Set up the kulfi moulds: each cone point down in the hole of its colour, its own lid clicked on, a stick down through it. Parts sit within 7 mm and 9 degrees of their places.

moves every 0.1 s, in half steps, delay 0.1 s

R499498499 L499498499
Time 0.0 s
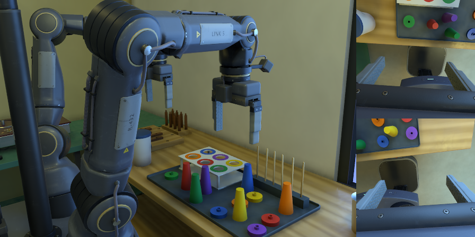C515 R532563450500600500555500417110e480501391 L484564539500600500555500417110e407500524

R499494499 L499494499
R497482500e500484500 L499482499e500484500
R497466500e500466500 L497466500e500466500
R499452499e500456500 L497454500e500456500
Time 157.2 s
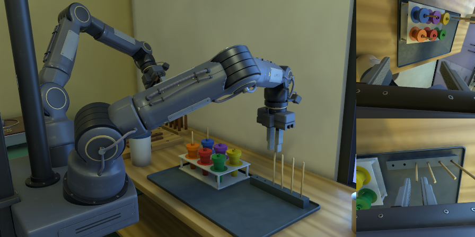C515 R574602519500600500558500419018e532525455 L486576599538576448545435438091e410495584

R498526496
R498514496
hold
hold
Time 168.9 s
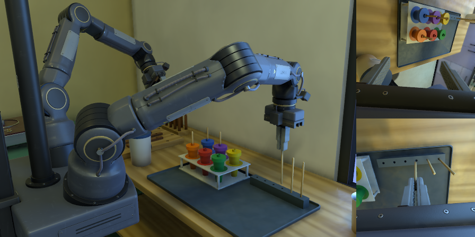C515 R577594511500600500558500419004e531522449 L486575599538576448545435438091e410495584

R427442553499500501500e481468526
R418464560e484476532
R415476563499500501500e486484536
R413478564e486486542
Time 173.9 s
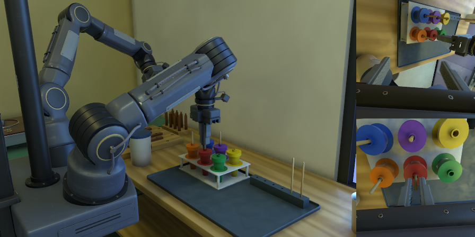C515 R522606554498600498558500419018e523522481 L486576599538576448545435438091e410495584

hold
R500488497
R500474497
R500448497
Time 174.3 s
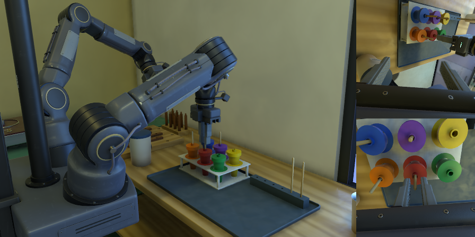C515 R522604554498600498558500419018e523522481 L486576599538576448545435438091e410495584

R501420496
R520422481
R551446457e510484457
R573476439e520498445
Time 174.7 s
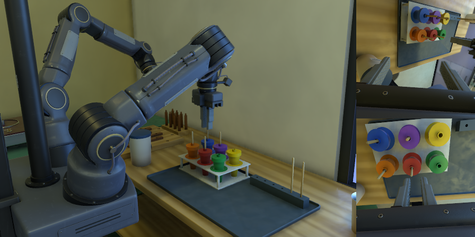C515 R525590552498600498558500419018e521515477 L486576599538576448544435438091e410495584

R585490431501500499500e522500441
R582498432
R582500432
R582500432
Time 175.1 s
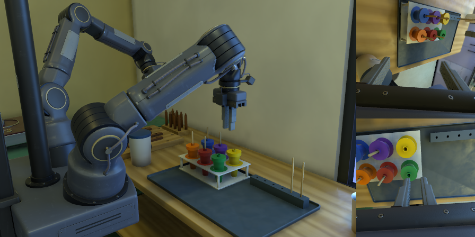C515 R543588537498600499558500419018e525514465 L486576599538576448545435438091e410495584

R581498433501500499500
R583500430e514514458
R582500432501500499500e514518464
R582500432e512518470
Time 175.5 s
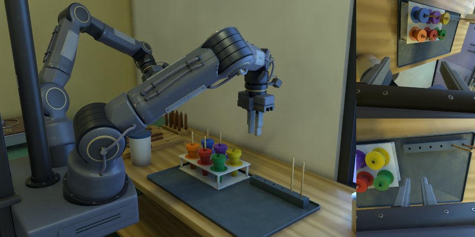C515 R561588523499600499558500419018e527515454 L486576599538576448545435438091e410495584

R584498433500500497500e512520475
R577506437
R571522440
R552532455501500499500
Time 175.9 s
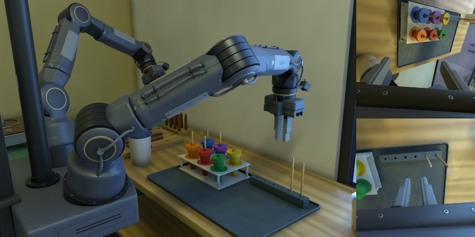C515 R579589508500600500558500419018e530519448 L486576599538576448545435438091e410495584

R523536481
R503526494
R497510500
hold
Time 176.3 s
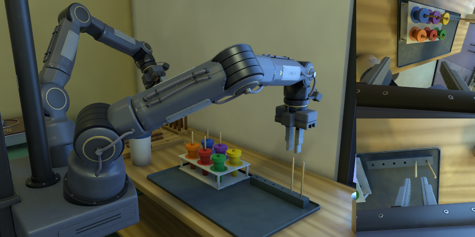C515 R584596504500600500559500419018e532524447 L486576599538576448545435438091e410495584

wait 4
R497498500
hold
hold
hold
R499510499
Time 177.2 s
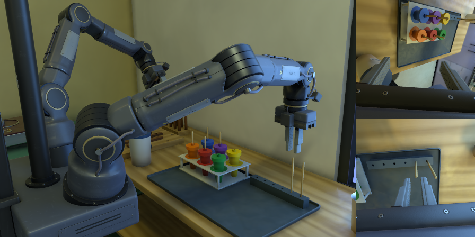C515 R584596505500600500559500419018e532524447 L486576599538576448545435438091e410495584

R499522499
R499536499
R499544499
R500540497e510526501
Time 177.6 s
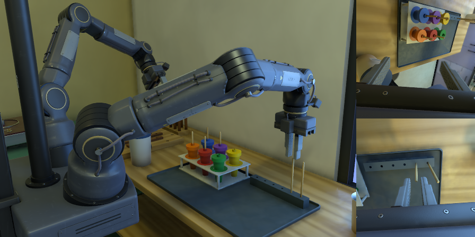C515 R584603505500600500558500419018e533527447 L486576599538576448545435438091e410495584

R498530496e508522500
R499514499
hold
hold
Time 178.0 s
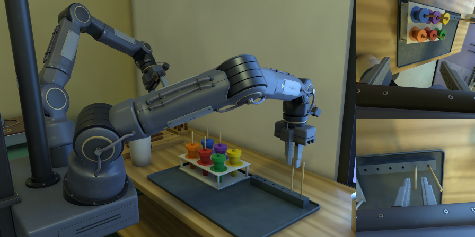C515 R584608504500600500558500419018e534529447 L486576599538576448545435438091e410495584

R499498499500500500482
hold
hold
hold
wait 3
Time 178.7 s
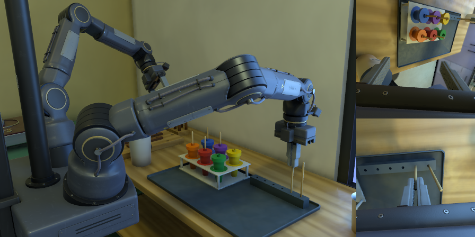C515 R584608504500600500558500419004e534529447 L486576599538576448545435438091e410495584

hold
R499482499
R497460500
R494430503
R490408507
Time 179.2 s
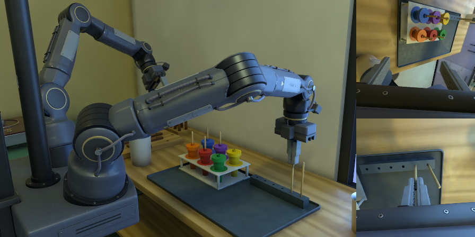C515 R584604504500600500558500419004e533528447 L486576599538576448545435438091e410495584

R476406526
R457418547e487472526
R443440565
R438464573
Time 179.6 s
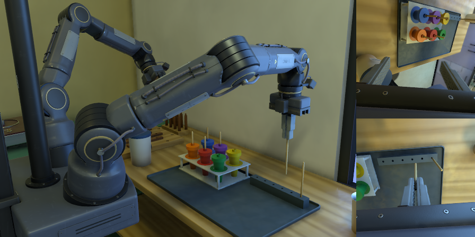C515 R579585511500600500559500419004e530519450 L486576599538576448545435438091e410495584

R430472582
R431474581
R430474582
R430474582e487500561
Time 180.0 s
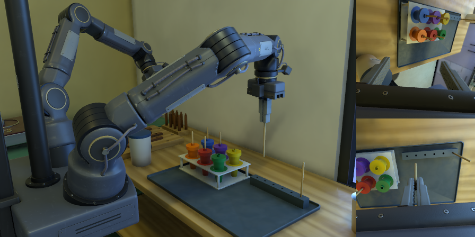C515 R566578528500600500558500419004e526515459 L486576599538576448545435438091e410495584

R434474578e485504560
R437476575e481504562
R453484554
R467490535
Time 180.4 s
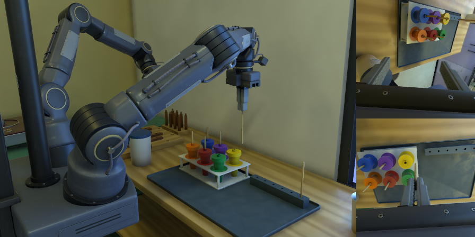C515 R551573545500600500558500419004e523515472 L486576599538576448545435438091e410495584

R485494513
hold
hold
hold
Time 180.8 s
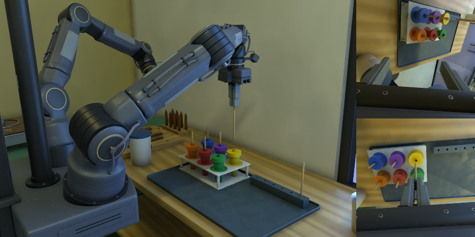C515 R547571551500600500558500419004e521514476 L486576599538576448545435438091e410495584

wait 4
R500500497
hold
hold
hold
R498526496
R497552497
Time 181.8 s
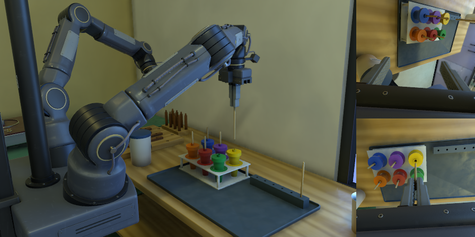C515 R547572550500600500558500419004e521515476 L486576599538576448545435438091e410495584

R499556499
R499538499500500500500
R500520497
hold
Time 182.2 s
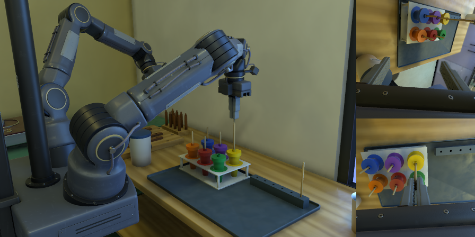C515 R547583550500600500558500419004e523517476 L486576599538576448545435438091e410495584

hold
hold
R497512497
R497532497
R500560497e516530501
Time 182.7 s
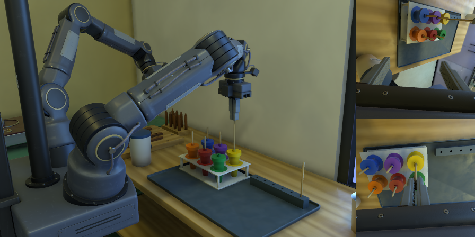C515 R547584550500600500558500419004e523518476 L486576599538576448545435438091e410495584

R500578497e519538503
R499572499e514534505
R499556499
R497540497
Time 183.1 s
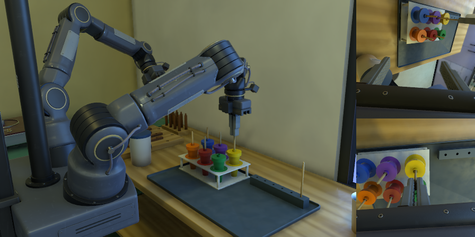C515 R547599550500600500558500419004e526524476 L486576599538576448545435438091e410495584

R500526497
R500514497
hold
hold
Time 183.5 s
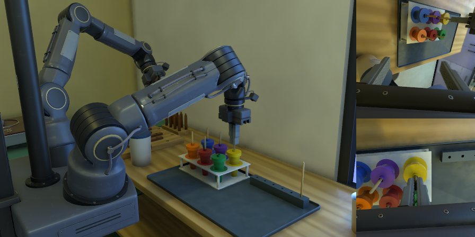C515 R547605550500600500558500419004e527527477 L486576599538576448545435438091e410495584

R499502499500500500514
hold
hold
hold
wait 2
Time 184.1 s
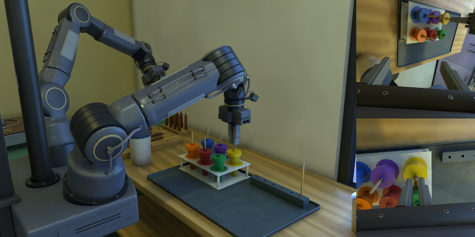C515 R547606550500600500558500419017e527527477 L486576599538576448545435438091e410495584

R500488497
R500472497
R500446497
R501420493
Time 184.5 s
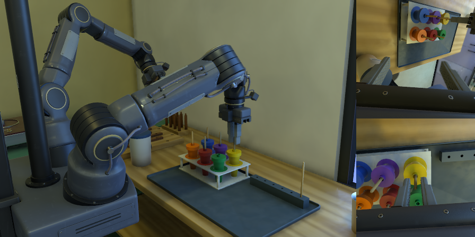C515 R547603550500600500558500419018e527526476 L486576599538576448545435438091e410495584

R515420475e495472479
R539448446e507482457
R561476423e515492443
R564492415
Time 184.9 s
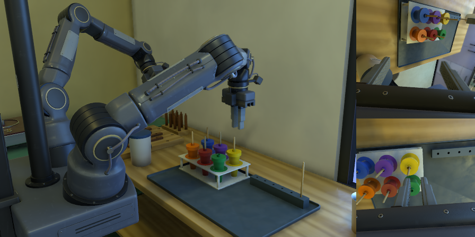C515 R552589545500600500558500419018e526520471 L486576600538576448545435438091e410495584

R566498411
R564500412
R566498411
R566498414e509510451
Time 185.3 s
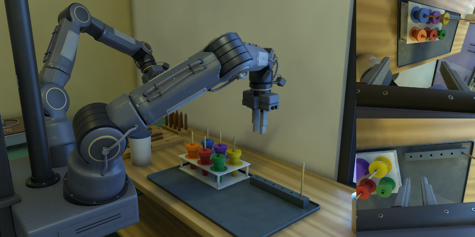C515 R566588526500600500559500419018e529518458 L486576599538576448545435438091e410495584

R564500415e511516456
R566500414
R560506420
R555520426
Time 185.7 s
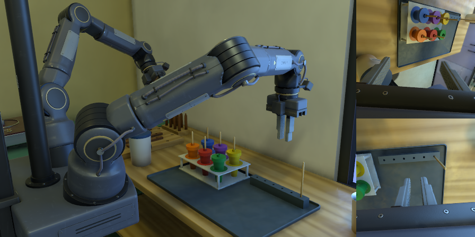C515 R581588507500600500558500419018e530520447 L486575599538576448545435438091e410495584

R540530445
R517536472
R501528493
hold
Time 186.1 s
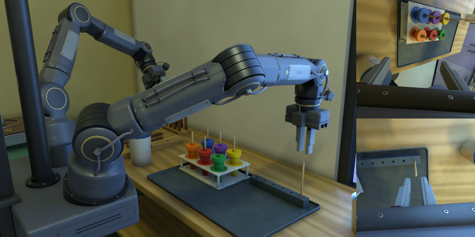C515 R589594495500600500559500419018e532524443 L486576599538576448545435438091e410495584

hold
R497498500
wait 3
R497498500
R496498502
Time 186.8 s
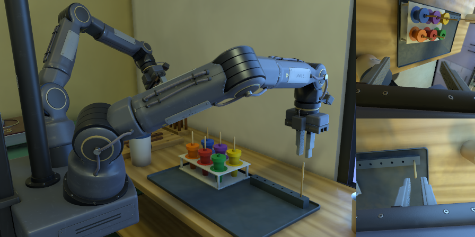C515 R589596495500600500558500419018e532525443 L486576599538576448545435438091e410495584

hold
hold
hold
R499508499
R499522499
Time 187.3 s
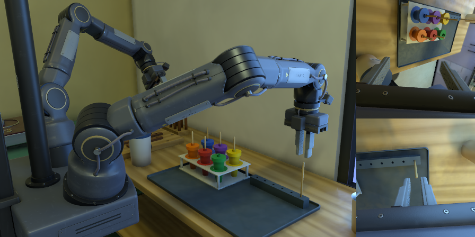C515 R589596496500600500558500419018e532524443 L486576599538576448545435438091e410495584

R497538497e508524497
R497546500
R496540502
R496526502
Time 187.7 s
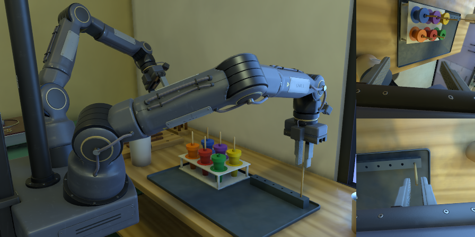C515 R589605496500600500559500419018e534528443 L486576599538576448545435438091e410495584

R496512502
hold
hold
R499498499500500500482
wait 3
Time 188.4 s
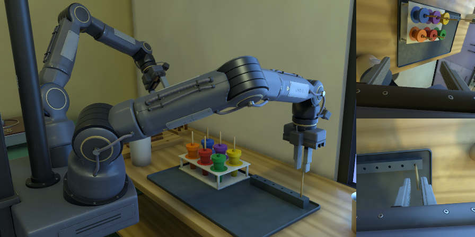C515 R589608496500600500558500419018e534530443 L486576599538576448545435438091e410495584

hold
hold
hold
hold
R499482499
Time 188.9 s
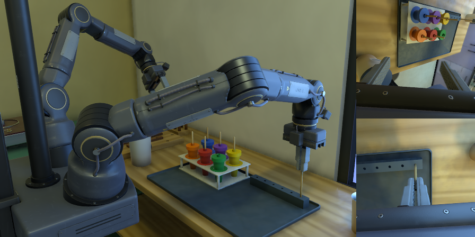C515 R589608496500600500558500419004e534530443 L486576599538576448545435438091e410495584

R497460500
R493430502
R486412503
R467408518e482458502
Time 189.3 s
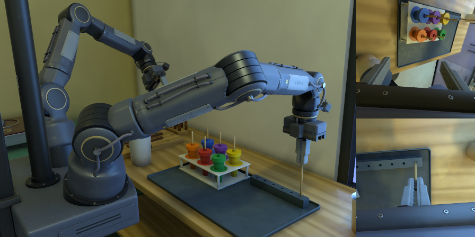C515 R588600497500600500558500419004e533526443 L486576599538576448545435438091e410495584

R445418536e482460505
R428442551
R420466560500500503500
R413476564
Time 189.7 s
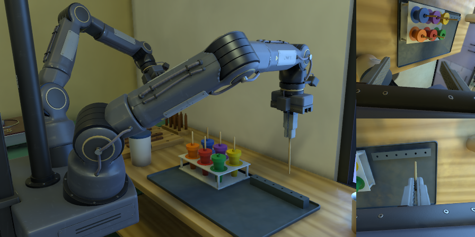C515 R578583504500600500558500419004e528516444 L486576599538576448545435438091e410495584

R413478564499500501500
R413476564499500501500e487482532
R413478564e490488534
R412478566e489488539
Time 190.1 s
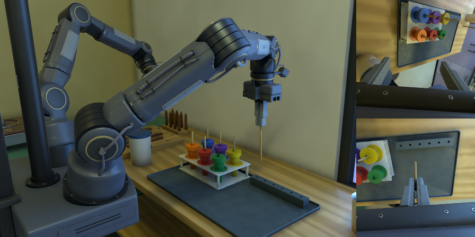C515 R560578518499600499558499419004e525510449 L486576599538576448545435438091e410495584

R416478561e488490543
R416478561500500503500
R422480558
R442486542
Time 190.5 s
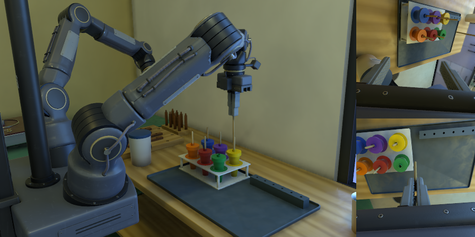C515 R541573533498600499558500419004e521507458 L486576599538576448545435438091e410495584

R461492527
R482496511
R494498500500500500500
hold
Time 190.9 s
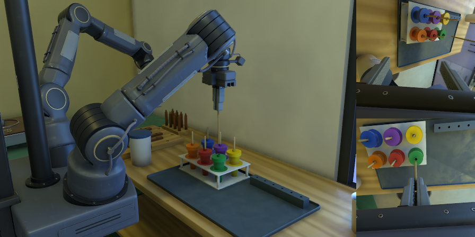C515 R532571540498600498558500419004e519506464 L486576599538576448545435438091e410495584

R500498497
hold
hold
hold
R501498496
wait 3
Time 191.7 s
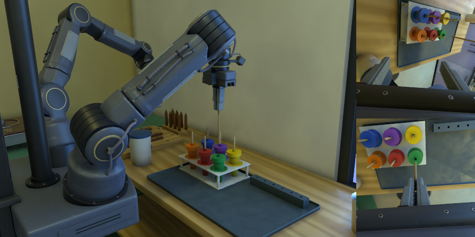C515 R532571540498600498558500419004e519506464 L486576599538576448545435438091e410495584

R499528499499500501500
R499554499e517524508
R500554497e517524505
R497542497e513518504
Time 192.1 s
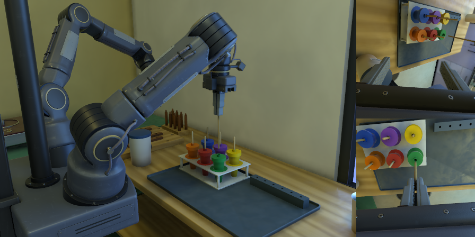C515 R532577540497600497558500419004e521508464 L486576599538576448545435438091e410495584

R497522497
hold
hold
hold
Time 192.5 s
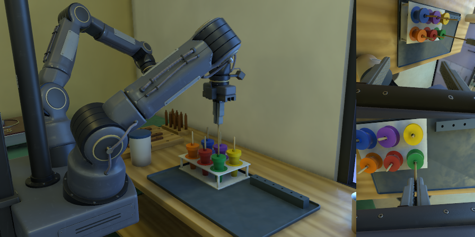C515 R532583540497600498558500419004e522510464 L486576599538576448545435438091e410495584

R499512499
R499532499
R500560497
R500576497
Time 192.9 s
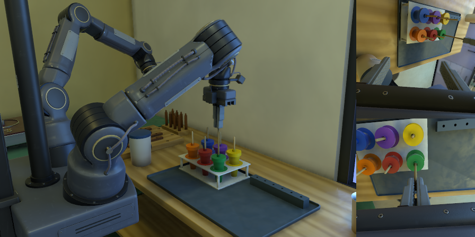C515 R532588540497600498558500419004e523512465 L486576599538576448545435438091e410495584

R500574497
R499558499e515532511
R499542499e513528507
R499528499
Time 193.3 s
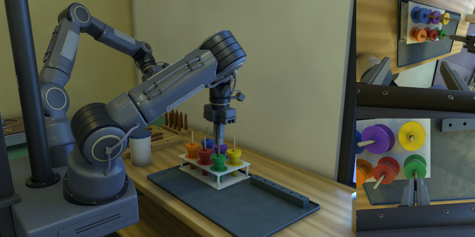C515 R532603540497600497558500419004e526518467 L486576599538576448545435438091e410495584

R499512499
hold
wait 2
R500500497500500500514
hold
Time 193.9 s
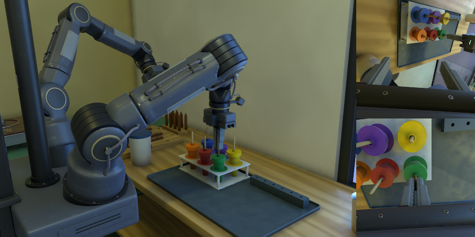C515 R532605540497600498558500419004e527520468 L486576599538576448545435438091e410495584

hold
hold
R499500499
hold
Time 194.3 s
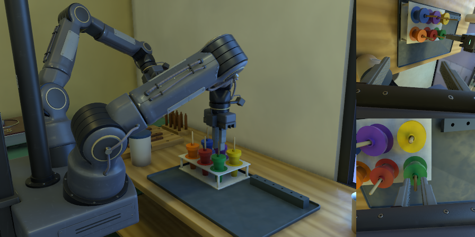C515 R532606540497600498558500419018e527520468 L486576599538576448545435438091e410495584

R497492497
R497480497
R499458499
R500436497
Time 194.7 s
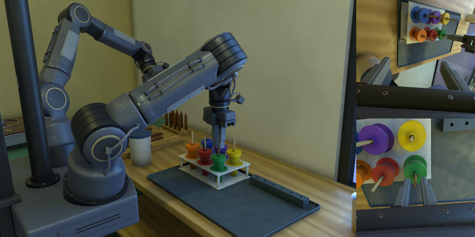C515 R532603540497600498558500419018e527519467 L486576599538576448545435438091e410495584

R498420490500500500509
R493416478
R487426458501500499533e484460453
R479450434503500497500
